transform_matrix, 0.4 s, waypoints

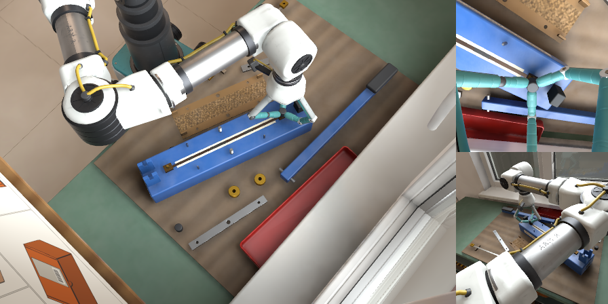R 596 -139 64, 0 0 -100, 49 87 0, 12, tips 0 -12 166, 12 7 167, -10 6 166. Base. Camera 818 -594 1136, -24 27 -93, 82 57 -5
matrix: -0.872 0.490 0.002 0.596 0.490 0.872 0.003 -0.139 0.000 0.003 -1.000 0.064; gripper: 0.012; thumb: 0.000 -0.012 0.166; index: 0.012 0.007 0.167; middle: -0.010 0.006 0.166
base: 0.000 0.000 0.000

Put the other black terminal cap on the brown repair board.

matrix: -0.871 0.491 0.002 0.596 0.491 0.871 0.001 -0.139 -0.001 0.002 -1.000 0.076; gripper: 0.000; thumb: 0.000 0.000 0.159; index: -0.002 -0.001 0.158; middle: 0.003 -0.002 0.158
